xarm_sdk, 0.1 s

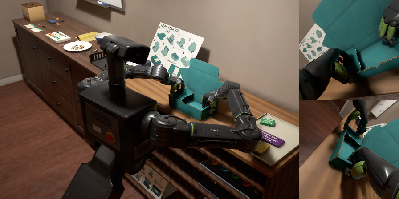R 510 -121 38, 13 9 -99, 23 97 12, 17, tips 16 35 123, 21 66 126, 4 68 126, -12 70 122, -28 68 109. L 494 67 68, 19 1 -98, -98 -3 -19, 68, tips 15 -8 125, 21 -85 126, 6 -98 124, -13 -87 121, -28 -88 109. Base. Camera -675 -811 878, 64 59 -50, 68 -74 -1
right.set_servo_cartesian([510.5, -121.5, 38.3, 173.2, 6.1, 166.0])
right.set_gripper_position(152)
right.move_thumb(15.7, 34.8, 122.7)
right.move_index(21.0, 65.7, 125.6)
right.move_middle(4.0, 68.1, 125.9)
right.move_ring(-12.5, 69.5, 121.8)
right.move_little(-27.6, 67.6, 109.4)
left.set_servo_cartesian([494.4, 66.7, 67.8, -168.9, 0.4, -88.1])
left.set_gripper_position(604)
left.move_thumb(14.7, -8.1, 125.0)
left.move_index(21.1, -85.0, 125.7)
left.move_middle(6.0, -97.8, 124.2)
left.move_ring(-12.7, -86.6, 121.0)
left.move_little(-27.7, -87.7, 109.0)
base.move(0.0, 0.0, 0.0)

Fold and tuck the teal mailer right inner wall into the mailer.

right.set_servo_cartesian([511.3, -121.7, 37.9, 173.2, 6.1, 165.8])
right.set_gripper_position(193)
right.move_thumb(15.8, 32.5, 122.6)
right.move_index(20.2, 67.9, 125.7)
right.move_middle(4.0, 70.5, 125.8)
right.move_ring(-12.5, 72.1, 121.8)
right.move_little(-27.7, 70.2, 109.4)
left.set_servo_cartesian([494.2, 70.8, 56.6, -171.5, 0.3, -87.5])
left.set_gripper_position(475)
left.move_thumb(15.3, -14.3, 125.0)
left.move_index(21.1, -85.3, 125.8)
left.move_middle(4.3, -90.0, 125.6)
left.move_ring(-12.6, -85.9, 121.2)
left.move_little(-27.8, -88.6, 108.9)
base.move(0.0, 0.1, 0.0)
